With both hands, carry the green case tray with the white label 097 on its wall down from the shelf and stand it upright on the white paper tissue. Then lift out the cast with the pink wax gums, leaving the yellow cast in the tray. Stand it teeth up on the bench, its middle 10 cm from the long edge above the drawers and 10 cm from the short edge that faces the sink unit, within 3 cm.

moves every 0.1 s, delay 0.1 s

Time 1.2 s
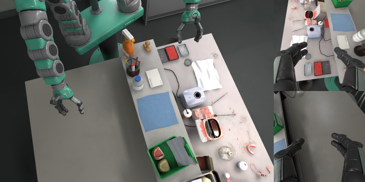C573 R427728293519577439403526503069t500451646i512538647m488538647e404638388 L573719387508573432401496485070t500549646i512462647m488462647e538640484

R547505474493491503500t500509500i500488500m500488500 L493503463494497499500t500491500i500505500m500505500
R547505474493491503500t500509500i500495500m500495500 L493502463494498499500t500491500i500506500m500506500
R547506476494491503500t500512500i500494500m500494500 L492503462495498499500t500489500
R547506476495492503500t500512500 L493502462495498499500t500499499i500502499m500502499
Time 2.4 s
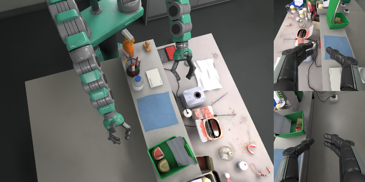C573 R488734261532567433407512467026t500477645i512520646m488520646e442654358 L562723334515562423402496478035t500527645i512475646m488475646e534648442

R536507482498496498500 L488503447496499499500
R532508484499496498500 L488503448495499500500
R527506486499497498500 L488503447495499500500
R524507488500497498500 L489504447494499500500
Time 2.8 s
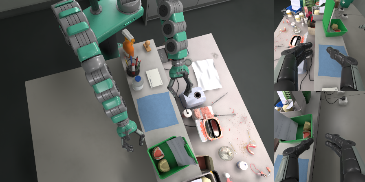C573 R503737253537566435409513461030t500476646i512523647m488523647e451662350 L556724312516559421403495477038t500528646i512473646m488473646e528654423

R521504488 L490503447492499499500
R518503489499498499500 L491504448492499499500
R515504491499498500500 L492503451491499500500
R512503493499498499500 L493503457491498500500
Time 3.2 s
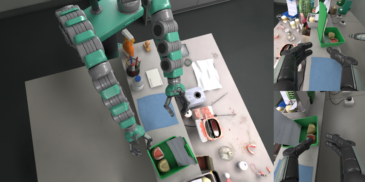C573 R512739249540565435410514458030t500476646i512523647m488523647e456667345 L552726289516553417403494477038t500528646i512473646m488473646e523663405

R509502495499498499500 L496502464492498500500
R507502497499498500500 L496502472494499500500
R504501498 L498500483495500500500
hold
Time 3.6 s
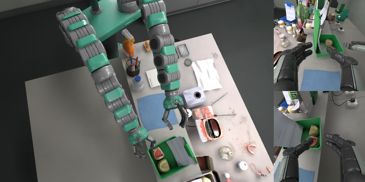C573 R516739246542564436411513455030t500476646i512523647m488523647e458670342 L550726275518544412403491476038t500528646i512473646m488473646e521674394

R500500500 L499499498
L499499499
hold
L501500500
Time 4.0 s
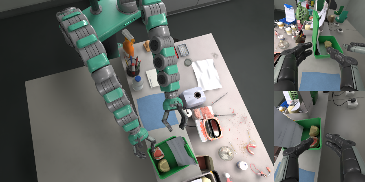C573 R516739246542564436411513455030t500476646i512523647m488523647e458670342 L549726275517543412403491476038t500528646i512473646m488473646e521674393

hold
L502500500
hold
hold
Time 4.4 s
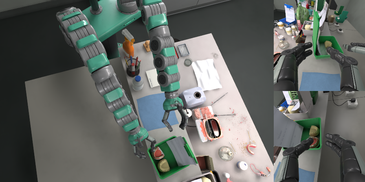C573 R516739246542564436411513455030t500476646i512523647m488523647e458670342 L550726275518543412403491476038t500528646i512473646m488473646e522674393

hold
R505509496500501500500t500504500i500496500m500496500 L504503490t500497500i500503500m500503500
R510519492t500505500i500495500m500495500 L509506479t500495500i500505500m500505500
R512527487500501500500t500505500i500495500m500495500 L513510472500501499500t500495500
R513528485t500505500i500495500m500495500 L513509469t500495500i500504500m500504500
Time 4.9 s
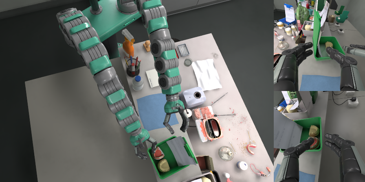C573 R518743245541564436411513456024t500479646i512520647m488520647e461674340 L552727270518544412403491476033t500526646i512476646m488476646e523678390

R511525484t500505500i500495500m500495500 L513509470499501500500t500495500i500504500m500504500
R508523487t500505500i500495500m500495500 L510509474t500495500i500504500m500504500
R506518490t500505500i500495500m500495500 L508505481t500495500i500504500m500504500
R505510493t500505500i500495500m500495500 L505505487t500495500i500504500m500504500
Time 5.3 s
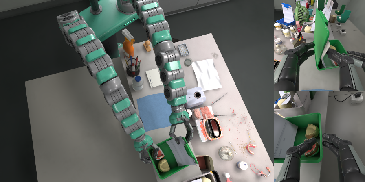C573 R522755238541565435411513457013t500485646i512515647m488515647e464685334 L557731259517544412403491477022t500520645i512480646m488480646e528691380

R502505496t500505500i500495500m500495500 L503501493t500495500i500504500m500504500
Rt500505500i500499500m500499500 Lt500495500i500504500m500504500
Rt500505500 Lt500495500i500504500m500504500
Rt500502499i500497499m500497499 L501501500t500495500i500504500m500504500
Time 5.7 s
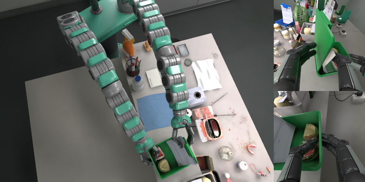C573 R523757236541564435411513457002t500491646i512510647m488510647e465688332 L559732255517543411403491477012t500514645i512485646m488485646e529696377

Rt500509495i500490496m500490496 Lt500495500i500505500m500505500
Rt500516491i500484493m500484493 Lt500495500i500505500m500505500
Rt500519488i500483492m500483492 Lt500495500i500505500m500505500
Rt500519489i500485493 Lt500494500i500499500m500499500
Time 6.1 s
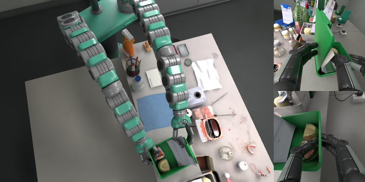C573 R523757236541564435411513457000t500493645i512508646m488508646e465688332 L559732255517543411403491477003t500509646i512489647m488489647e529696377

Ri500484493 Lt500493497i500505498m500505498
R500500500 Lt500485492i500512495m500512495
Lt500478487i500519492m500519492
Lt500476486i500520491m500520491
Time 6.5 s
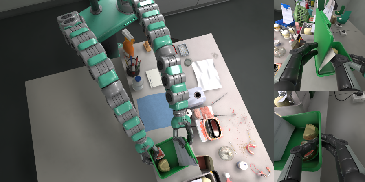C573 R523757236541564435411513457000t500494644i512508646m488508646e465688332 L559732255517543411403491477002t500508647i512489647m488490647e529696377

hold
hold
hold
Lm500517492
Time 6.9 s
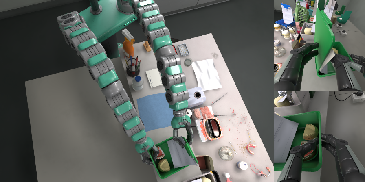C573 R523757236541564435411513457000t500493644i512508646m488508646e465688332 L559732255517543411403491477000t500509647i512492646m488492646e529696377

hold
Li500517492
hold
hold
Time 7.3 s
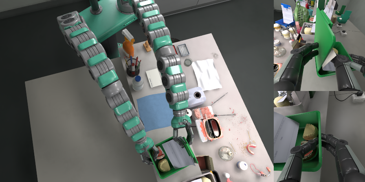C573 R523757236541564435411513457000t500494644i512508646m488508646e465688332 L559732255517543412403491477000t500509647i512492646m488492646e529696377

R500500500 L500501500
L499499499
hold
hold
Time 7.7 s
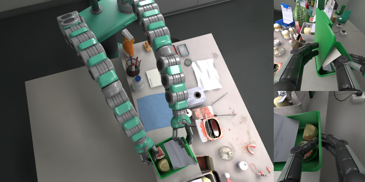C573 R523757236541564435411513457000t500494644i512508646m488508646e465688332 L558732255517543411403491477000t500509647i512492646m488492646e529696377

R501500500
L499500500
hold
R500500500
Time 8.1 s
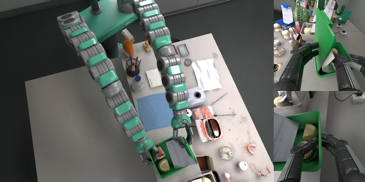C573 R523757236541564435411513457000t500494644i512508646m488508646e465688332 L559732255517543411403491477000t500509647i512492646m488492646e529696377

hold
hold
hold
hold
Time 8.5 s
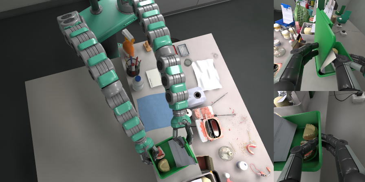C573 R523757236541564435411513457000t500493644i512508646m488508646e465688332 L559732255517543411403491477000t500509647i512492646m488492646e529696377

hold
hold
hold
hold
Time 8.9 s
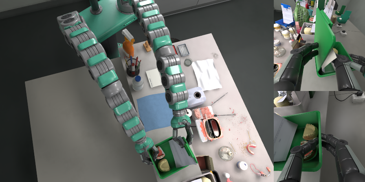C573 R523757236541564435411513457000t500494644i512508646m488508646e465688332 L558732255517543411403491477000t500509647i512492646m488492646e529696377

hold
hold
hold
Rt500518490i500483492
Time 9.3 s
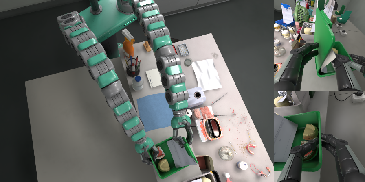C573 R523757236541564435411513457000t500494644i512508646m488508646e465688332 L558732255517543411403491477000t500509647i512492646m488492646e529696377

hold
hold
hold
hold
